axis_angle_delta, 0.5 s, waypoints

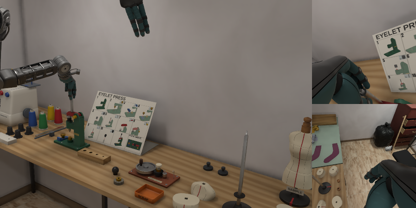R 578 12 726, 25 40 -88, 28 -90 -33, 96, tips 15 -12 123, 21 106 124, 4 106 125, -13 107 122. L 236 720 285, 1 -1 -100, -7 -100 1, 18, tips 15 -31 124, 24 -63 125, 7 -64 126, -10 -40 66. Base. Camera 543 -1082 784, 8 96 -28, 100 -8 3

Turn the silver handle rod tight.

right position: 0.0 0.0 0.0
left position: 0.0 0.0 -0.1; rotation: 0.00 0.01 1.00 54.5; gripper: 1.8; thumb: 0.0 0.0 0.0; index: 0.0 0.0 0.0; ring: 0.0 0.0 -0.1
base: 0.0 0.0 0.0
